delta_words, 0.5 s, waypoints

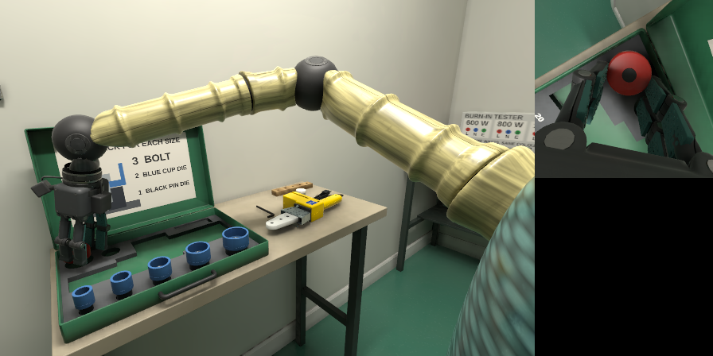R -388 291 515, -20 98 3, 13 0 99, 47. Base. Camera 1142, -1 28 96, 100 2 0

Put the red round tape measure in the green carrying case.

R down 6 away 1 tipaway 0 close 10 B500500500
